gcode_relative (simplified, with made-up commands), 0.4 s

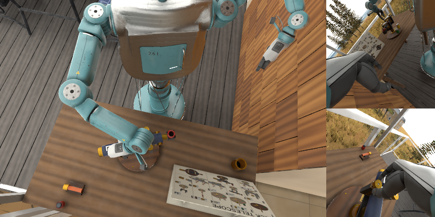R 516 -216 236, -2 1 -100, -3 -100 -1, 19, tips 14 23 125, 16 70 125, 7 44 65. L 171 460 305, 0 0 -100, -77 64 0, 33, tips 15 -14 124, 15 -80 125, 6 -44 74. Base. Camera 645 -71 1122, -34 6 -94, 10 99 2

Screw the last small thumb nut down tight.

T1 G91 G1 X0.3 Y0.8 Z-0.9 A-0.8 B-0.7 C5.0 S22.9
T1 M100 (middle) -1.0 -0.1 6.5
T2 G91 G1 X0.0 Y0.0 Z0.0 A0.0 B0.0 C0.0 S33.4
